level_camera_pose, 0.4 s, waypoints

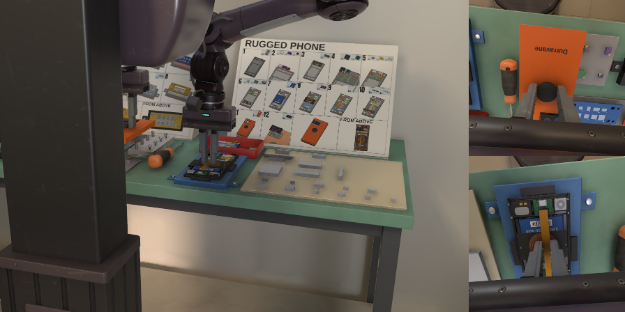R -47 397 1177, 0 100 0, -97 0 25, 10. L -246 330 1231, 0 100 0, -97 0 24, 28. Base. Camera 1283, 1 31 95, 100 -2 0
R488599544500600500403500525010 L439583558500600500403500524028 B500500500

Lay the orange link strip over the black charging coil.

R488599544500600500403500525025 L439583558500600500403500524000
